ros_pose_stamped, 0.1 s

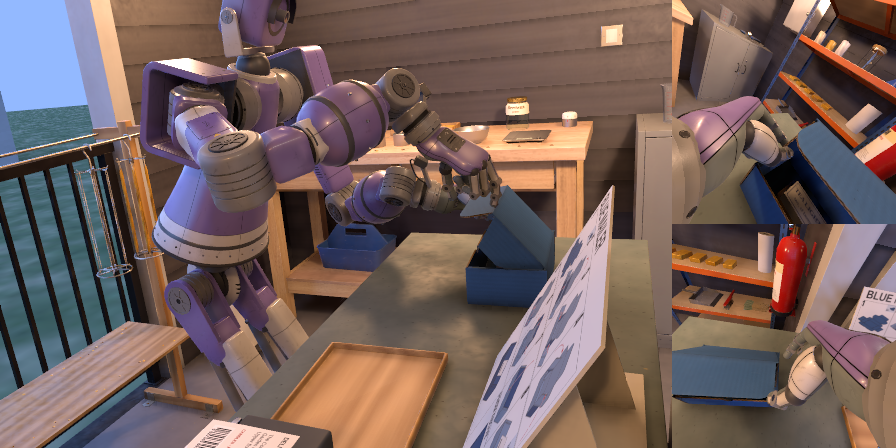R 537 -109 198, 1 37 -93, 96 -25 -8, 40, tips 15 9 124, 15 85 125, 6 43 74, -10 40 66. L 548 94 103, 83 -36 -42, -40 -92 0, 0, tips 15 -40 124, 16 -55 125, 7 -45 62, -10 -43 56. Base. Camera 763 -1093 468, -43 86 -28, 90 41 -11
right_pose: {position: {x: 0.5370, y: -0.1092, z: 0.1983}, orientation: {x: -0.781, y: -0.595, z: -0.120, w: 0.146}}
right_gripper: {position: 0.0400}
right_thumb: {thumb_x: 0.0148, thumb_y: 0.0091, thumb_z: 0.1243}
right_index: {index_x: 0.0153, index_y: 0.0847, index_z: 0.1252}
right_middle: {middle_x: 0.0065, middle_y: 0.0435, middle_z: 0.0743}
right_ring: {ring_x: -0.0100, ring_y: 0.0405, ring_z: 0.0658}
left_pose: {position: {x: 0.5477, y: 0.0938, z: 0.1025}, orientation: {x: 0.825, y: -0.174, z: 0.527, w: 0.110}}
left_gripper: {position: 0.0000}
left_thumb: {thumb_x: 0.0153, thumb_y: -0.0401, thumb_z: 0.1239}
left_index: {index_x: 0.0162, index_y: -0.0550, index_z: 0.1252}
left_middle: {middle_x: 0.0066, middle_y: -0.0447, middle_z: 0.0624}
left_ring: {ring_x: -0.0103, ring_y: -0.0427, ring_z: 0.0559}
base: {forward: 0.0000, left: 0.0000, turn_left: 0.000}

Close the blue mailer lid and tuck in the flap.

right_pose: {position: {x: 0.5506, y: -0.0937, z: 0.1991}, orientation: {x: -0.756, y: -0.638, z: -0.051, w: 0.136}}
right_gripper: {position: 0.0402}
right_thumb: {thumb_x: 0.0148, thumb_y: 0.0089, thumb_z: 0.1241}
right_index: {index_x: 0.0152, index_y: 0.0849, index_z: 0.1254}
right_middle: {middle_x: 0.0065, middle_y: 0.0431, middle_z: 0.0740}
right_ring: {ring_x: -0.0100, ring_y: 0.0404, ring_z: 0.0659}
left_pose: {position: {x: 0.5478, y: 0.0931, z: 0.1013}, orientation: {x: 0.825, y: -0.175, z: 0.525, w: 0.112}}
left_thumb: {thumb_x: 0.0144, thumb_y: -0.0518, thumb_z: 0.1198}
left_index: {index_x: 0.0181, index_y: -0.0428, index_z: 0.1208}
left_middle: {middle_x: 0.0066, middle_y: -0.0448, middle_z: 0.0623}
left_ring: {ring_x: -0.0103, ring_y: -0.0427, ring_z: 0.0558}
